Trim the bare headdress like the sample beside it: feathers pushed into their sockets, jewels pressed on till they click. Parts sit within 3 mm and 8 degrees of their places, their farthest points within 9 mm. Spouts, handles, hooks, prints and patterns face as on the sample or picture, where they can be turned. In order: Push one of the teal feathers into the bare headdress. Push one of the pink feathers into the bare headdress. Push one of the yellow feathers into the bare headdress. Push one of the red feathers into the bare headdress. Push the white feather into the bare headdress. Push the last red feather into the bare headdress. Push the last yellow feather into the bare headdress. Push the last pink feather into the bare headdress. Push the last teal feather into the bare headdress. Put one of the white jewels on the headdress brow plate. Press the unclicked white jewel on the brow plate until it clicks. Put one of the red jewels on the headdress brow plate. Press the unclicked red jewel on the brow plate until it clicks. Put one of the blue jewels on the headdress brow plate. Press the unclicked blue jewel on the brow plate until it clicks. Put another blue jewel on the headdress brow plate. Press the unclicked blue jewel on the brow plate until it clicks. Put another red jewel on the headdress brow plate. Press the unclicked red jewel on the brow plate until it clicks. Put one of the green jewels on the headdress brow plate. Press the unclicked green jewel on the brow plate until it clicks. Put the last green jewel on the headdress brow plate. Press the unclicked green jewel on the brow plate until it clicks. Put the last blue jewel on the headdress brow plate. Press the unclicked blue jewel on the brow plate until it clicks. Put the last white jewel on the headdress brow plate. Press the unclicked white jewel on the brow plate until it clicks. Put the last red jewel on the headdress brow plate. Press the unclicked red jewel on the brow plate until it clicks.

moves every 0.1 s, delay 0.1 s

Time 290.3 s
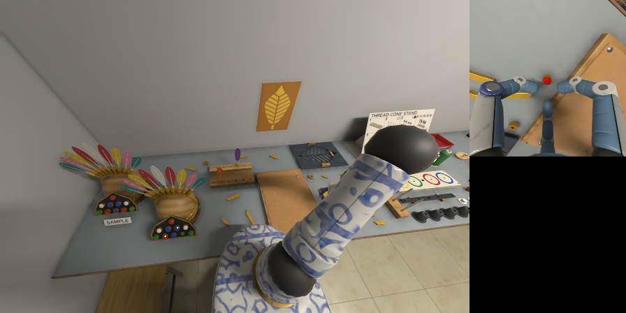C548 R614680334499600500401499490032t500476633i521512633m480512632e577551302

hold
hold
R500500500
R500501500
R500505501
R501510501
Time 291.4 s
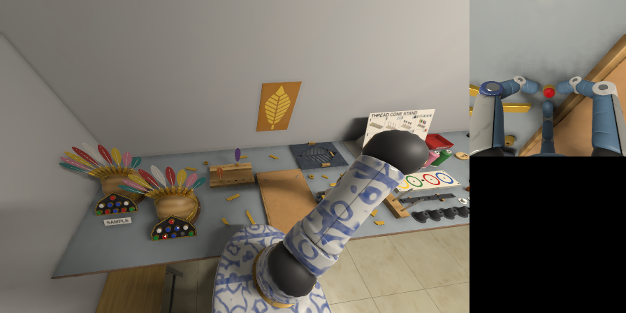C548 R614689335500600500401500489032t500476633i521512633m480512632e582557306

R500504500
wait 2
R500502500t500503501i499499501m501499501
R500501500t500505501i497498501m503498501
R500500500
Rt500504500i497498500m504498500
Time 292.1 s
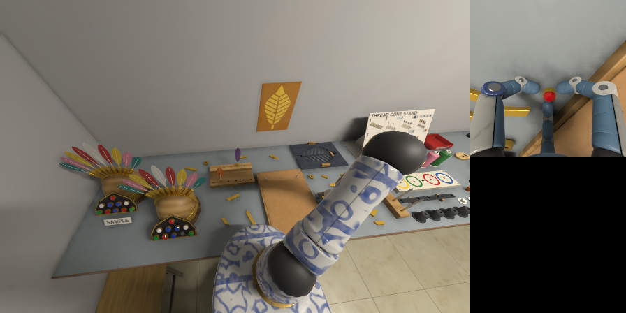C548 R615690335500600500401500489028t500479632i520512632m481511632e583558306

Rt500503500i496497500m504498500
Rt500503500m504498500
Rt500503500i496498500m504498500
Rt500503500i501501500m499500500
Rt500500499i498499499m502499499
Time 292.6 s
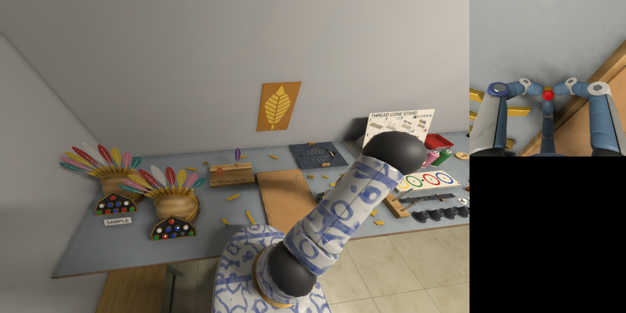C548 R614690335500600500401500489018t500484633i516509632m485509632e583558306

R500499500t500502498i495497497m505497497
R499496500t500504497i491495495m509495495
R498488500t500505497i491495495m509495495
R494481501i492496495
R485474504
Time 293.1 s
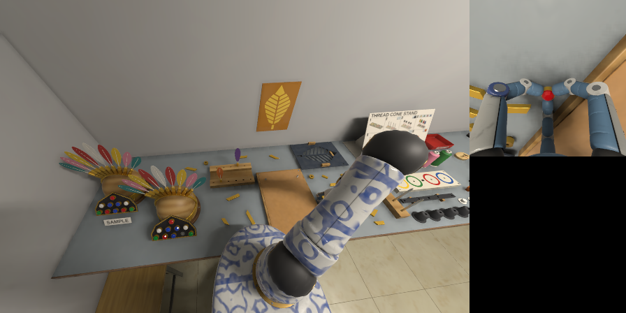C548 R614688335500600500401500489016t500484632i514508632m486508632e581556305

R475470507
R466469510
R460469512
R458469513
R458470512
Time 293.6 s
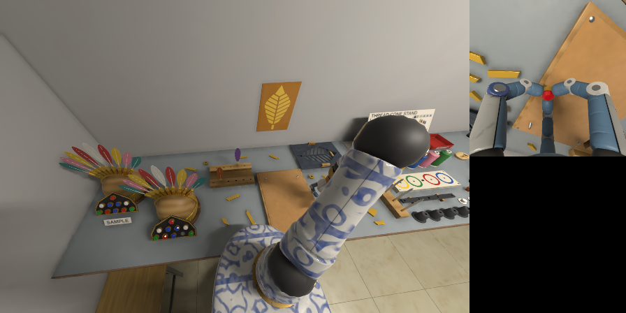C548 R599672339501600500401501489016t500484632i514508632m486508632e567544301

R456471511
R455473509
R454477505
R452479502
R450481499
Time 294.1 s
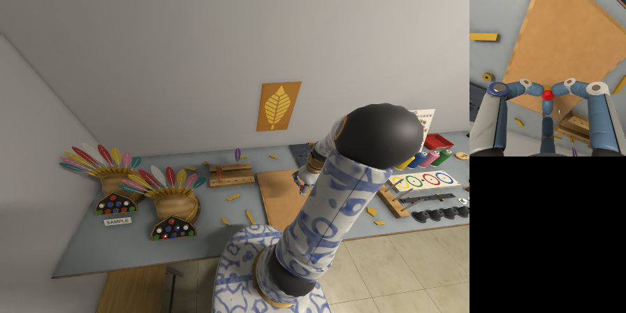C548 R575656344501600500401501489016t500484632i514508632m486508632e550535293

R450483497
R449485495
R450486493
R450487489
R451489486
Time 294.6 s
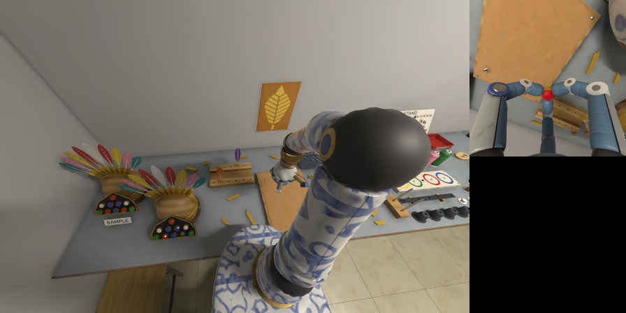C548 R547647342501600500401501489016t500484632i514508632m486508632e538530281

R451490484
R450492481
R451494478
R452496476
R454498475500500502500
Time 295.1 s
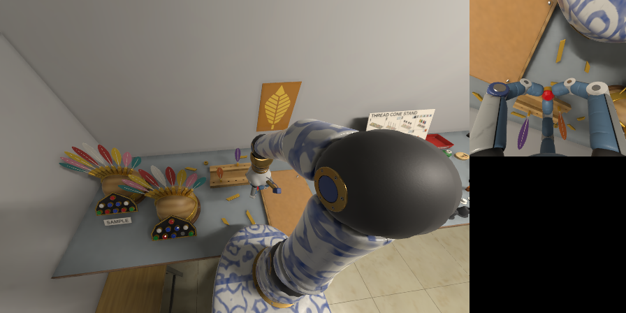C548 R520642332501600500401501489016t500484632i514508632m486508632e532529269

R455500473
R456503471
R456506469
R456508469500501502500
R456511470502502502500
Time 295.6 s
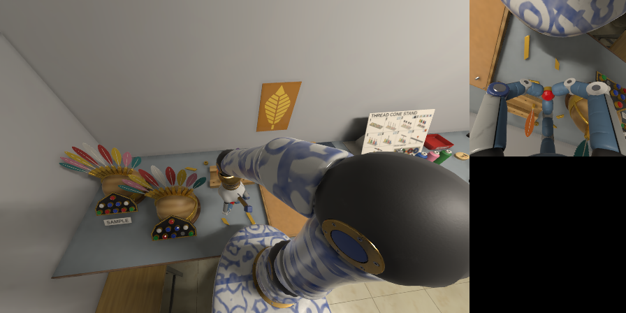C548 R495643316501600501401501489016t500484632i514508632m486508632e530528263

R456514474505503503500
R455516478507504505500
R457516481509505505500
R461514485511506506500
R465512490512507507500
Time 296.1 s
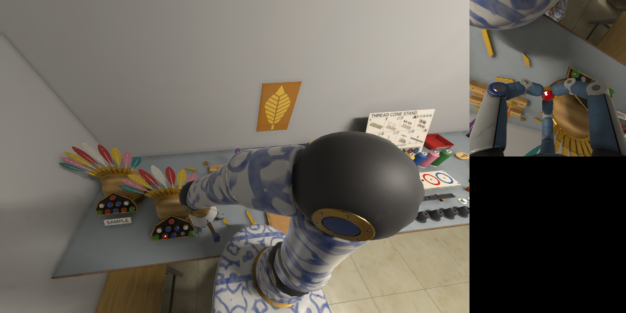C548 R472650303498599513400498496016t500484632i514508632m486508632e525529272

R470510494513508507500
R474509497514509507500
R475509497515508507500
R478510496515508507500
R480512494515509507500
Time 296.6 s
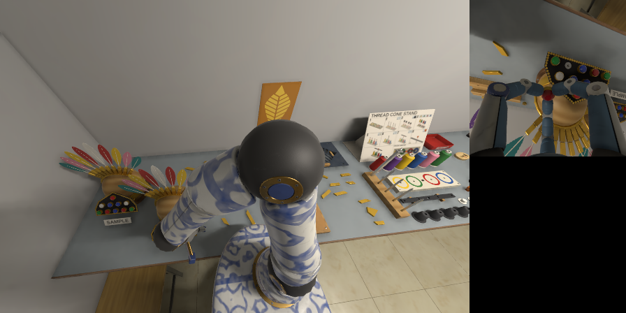C548 R456656300491592539401487509016t500484632i514508632m486508632e511533280

R485514491515509507500
R489517487515508507500
R492519485515508506500
R493519485515508506500
R494519488514508506500
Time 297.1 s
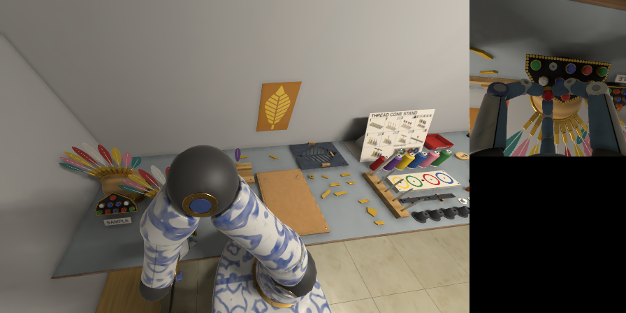C548 R448663295490576564406471519016t500484632i514508632m486508632e487545279

R496517491512506505500
R497513496507504503500
R498508501503502502500
R500504502501501501500
hold
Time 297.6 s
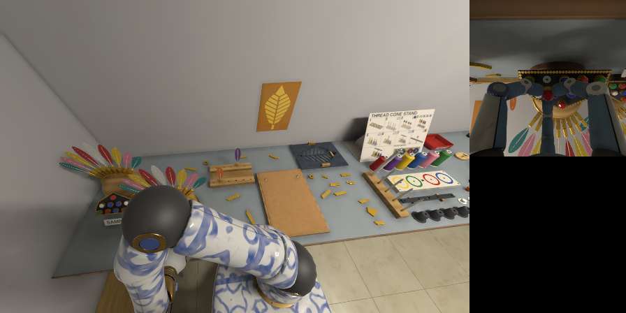C548 R446671292491562578411461522016t500484632i514508632m486508632e470558273

hold
hold
R500502505
R500505509
R500509513
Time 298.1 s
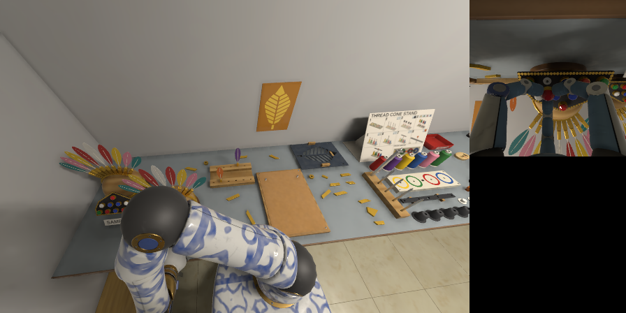C548 R446672294492562578411461522016t500484632i514508632m486508632e470559274

R499510515
R499509513
R500506508
R500503505
R500502503
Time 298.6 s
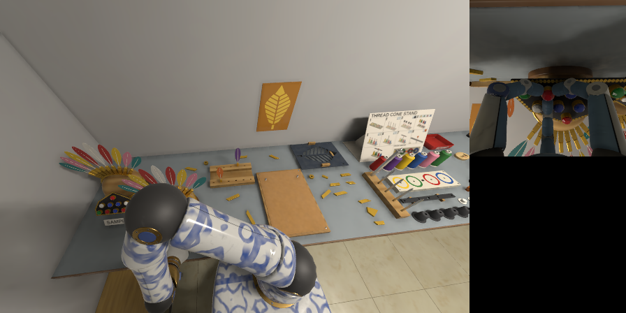C548 R446677300492562578411461522016t500484632i514508632m486508632e468562277

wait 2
Rt500504498i494497497m506496496
Rt500501499i498499499m502499499
Rt500499500i501500500m499500500
Rt500499500i501501500m499501500
Rt500498500i501501500m499501500
Rt500497500i502501500m498501500
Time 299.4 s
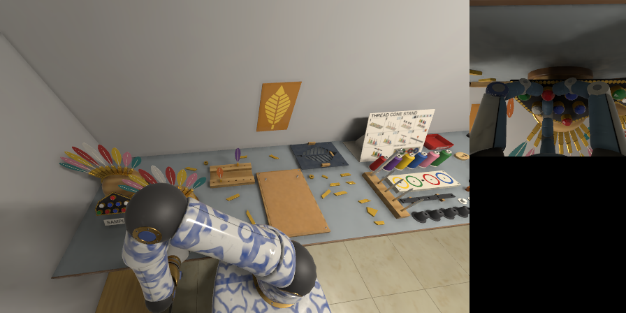C548 R446677300492562578411461522019t500483632i516508632m485509632e468562277

Rt500497500i502501500m497501500
Rm497501500
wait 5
Rm499500500
R501499499
R501497497
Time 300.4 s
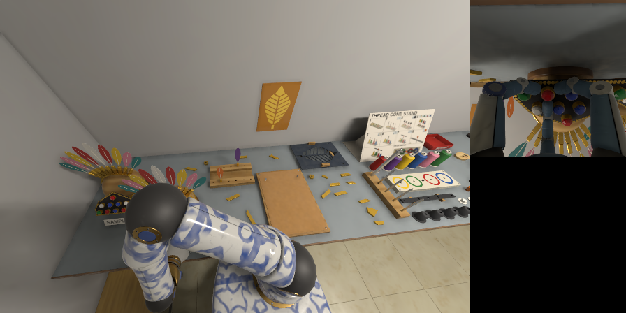C548 R446677300492562578411461522025t500480632i518509632m482510632e468562277

R501495494
R501494493
R500494493i500501500
R500496495t500499501m500500501
hold
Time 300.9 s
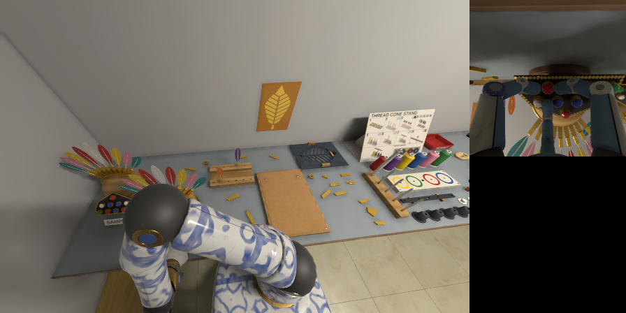C548 R446674297492562578411461522025t500479632i518510632m482510632e469561276

hold
hold
R500501500t500505500i496498501m505498500
hold
R500501500t500505500i496498500m505497500
R500501501t500504500i495497500m504497500
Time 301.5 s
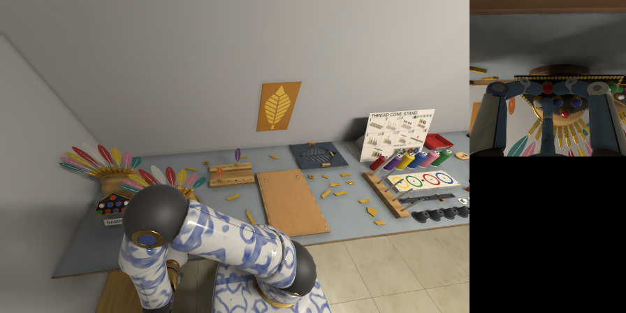C548 R446675297492562578411461522018t500483633i515509633m485509633e469561275

R499502503t500504500m503498500
R499503505t500506496i491495494m509495494
R500505507t500501500i499499500m501500500
R500507509t500503498i495497497m505497497
R499509512
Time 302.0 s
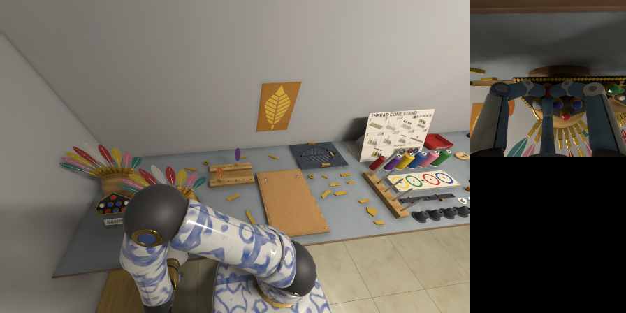C548 R445676299491562578411460522010t500487631i511506631m488507631e468562277

R499510514m505497499
R499510513
R499509512
R500505507
R500501502
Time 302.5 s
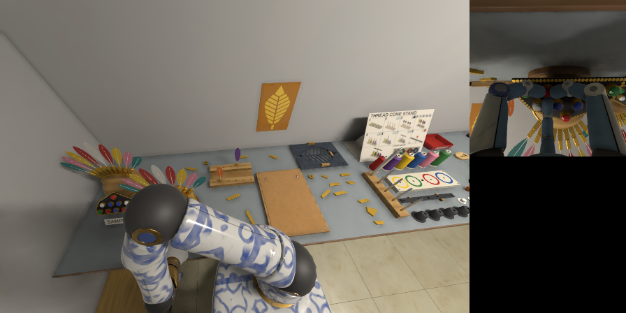C548 R445676300491562578411460521010t500487630i510507630m487507630e468562277

R500501502
hold
hold
R501500501i497498499m504498499
R501497497t500501500i499499500m501499500
R502488490t500498500i501501500m499500500
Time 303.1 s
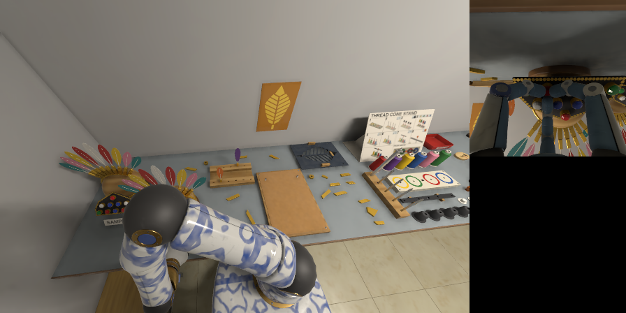C548 R446675298492562578411460522008t500488631i510506631m489506632e468561276

R502478483t500495501i505503501m495503501
R502469480t500489501i510506501m490506501
R502463481t500485501i514508501m487508501
R503462483t500484503i516510504m484510505
R503465485t500485507i515509507m486508507
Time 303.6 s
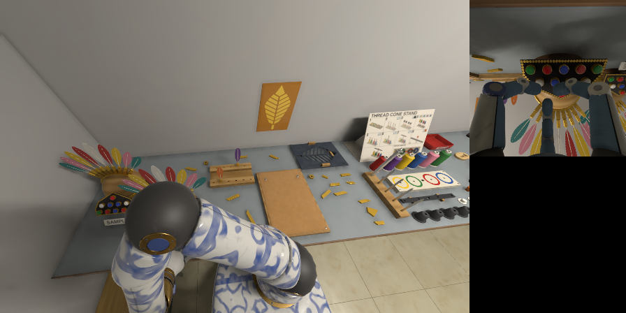C548 R447662290491562578411460522027t500478632i518510632m481510632e477552271

R501474489t500491506i510506507
R500484494m496503503
R500492497
hold
hold
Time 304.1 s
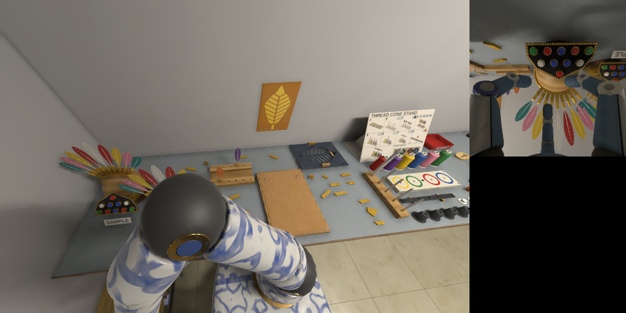C548 R447650284492562578411461522059t500463639i533519640m468519639e486544269

hold
Rt500499501
hold
hold
hold
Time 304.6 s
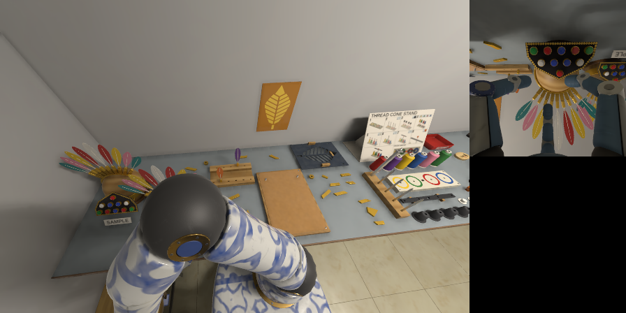C548 R447650284492562578411461522059t500463640i533519640m468519639e486544269

hold
hold
hold
hold
hold
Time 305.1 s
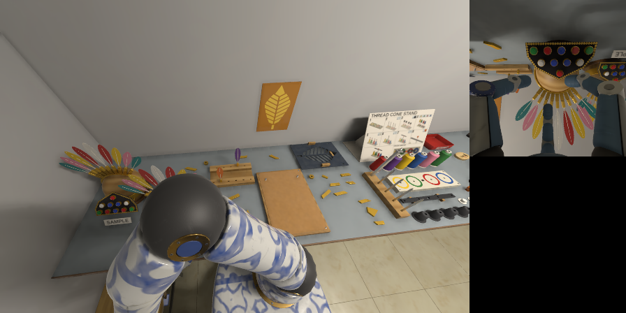C548 R447650284492562578411461522059t500462640i533519640m468519639e486544269

done
